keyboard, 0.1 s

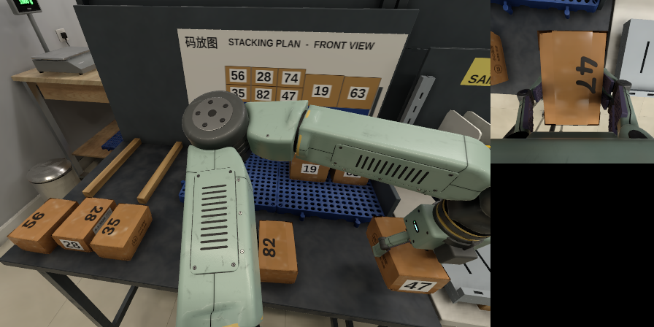R 307 411 251, 2 97 26, 100 0 -9, 82. Base. Head -1 38. Camera 1353, 0 61 79, 100 0 0

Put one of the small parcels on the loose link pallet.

> a5 r18 w9 x2
